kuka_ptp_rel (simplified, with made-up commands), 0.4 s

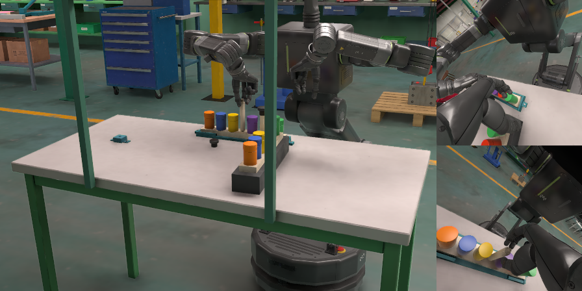R joints 104 23 -93 87 131 -107 -113, 399 -90 142, 0 0 -100, -100 -3 0, 25, tips 15 27 124, 24 67 125, 6 67 125, -10 40 66, -21 39 60. L joints 102 53 -78 107 131 -87 -61, 375 159 202, 0 0 -100, 50 87 0, 60, tips 15 -9 125, 24 -84 125, 6 -84 125, -10 -40 66, -22 -39 59. Torso joints 219. Base. Camera 1934 921 632, -76 -56 -34, -58 81 -3

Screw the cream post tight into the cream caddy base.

R: PTP_REL {A1 -0.14, A2 0.77, A3 0.18, A4 0.23, A5 0.53, A6 1.48, A7 2.55}
R: GRIP(16.3)
R: SET_thumb({thumb_x 0.2, thumb_y 3.8, thumb_z 0.0})
R: SET_index({index_x 0.1, index_y -4.7, index_z 0.1})
R: SET_middle({middle_x -0.1, middle_y -5.7, middle_z -0.1})
L: GRIP(60.4)
